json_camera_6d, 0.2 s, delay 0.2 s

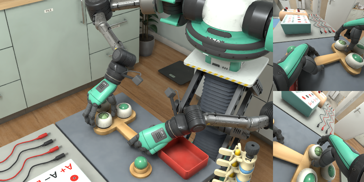R -116 93 1112, 0 82 57, -81 34 -49, 68, tips 15 5 124, 24 88 125, 6 88 126, -10 41 66, -21 39 59. L 1 160 1068, -42 29 86, 79 -35 51, 20, tips 16 -22 124, 15 -69 125, 7 -45 63, -11 -42 56, -22 -42 51. Base. Camera 767, 1 -81 -58
{"right": {"position": [-0.116, 0.093, 1.112], "rotation": [0.591, 0.465, -0.659, -0.807, 0.337, -0.486], "gripper": 0.068, "thumb": [0.015, 0.005, 0.124], "index": [0.024, 0.088, 0.125], "middle": [0.006, 0.088, 0.126], "ring": [-0.010, 0.041, 0.066], "little": [-0.021, 0.039, 0.059]}, "left": {"position": [0.001, 0.160, 1.068], "rotation": [-0.448, -0.890, 0.079, 0.788, -0.352, 0.506], "gripper": 0.020, "thumb": [0.016, -0.022, 0.124], "index": [0.015, -0.069, 0.125], "middle": [0.007, -0.045, 0.063], "ring": [-0.011, -0.042, 0.056], "little": [-0.022, -0.042, 0.051]}, "base": [0.000, 0.000, 0.000]}

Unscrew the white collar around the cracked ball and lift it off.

{"right": {"position": [-0.116, 0.093, 1.113], "rotation": [-0.236, 0.559, -0.795, -0.972, -0.144, 0.188], "gripper": 0.055, "thumb": [0.015, 0.012, 0.124], "index": [0.024, 0.081, 0.125], "middle": [0.006, 0.081, 0.126], "ring": [-0.010, 0.041, 0.066], "little": [-0.021, 0.039, 0.059]}, "left": {"position": [0.001, 0.161, 1.069], "rotation": [-0.449, -0.890, 0.078, 0.788, -0.354, 0.504], "gripper": 0.005, "thumb": [0.018, -0.052, 0.114], "index": [0.019, -0.039, 0.114], "middle": [0.007, -0.045, 0.063], "ring": [-0.011, -0.043, 0.056], "little": [-0.022, -0.042, 0.051]}, "base": [0.000, 0.000, 0.000]}
